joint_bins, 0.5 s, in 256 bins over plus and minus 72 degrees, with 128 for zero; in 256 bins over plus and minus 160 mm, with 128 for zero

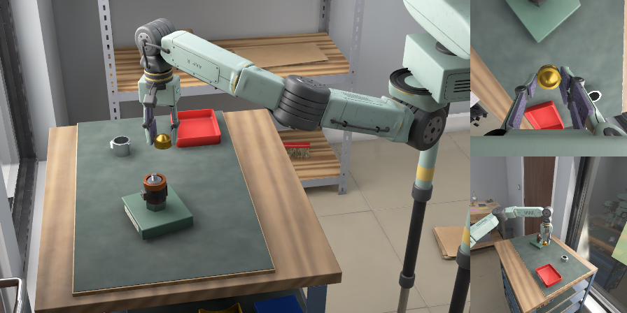R joints -28 113 88 73 68 99 -115, 797 -116 139, 0 1 -100, 92 -39 0, 41. Torso joints 618. Camera 908 1345 985, -16 -83 -53, -98 19 0

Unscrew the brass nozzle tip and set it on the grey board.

128 117 133 139 137 118 150 67 128
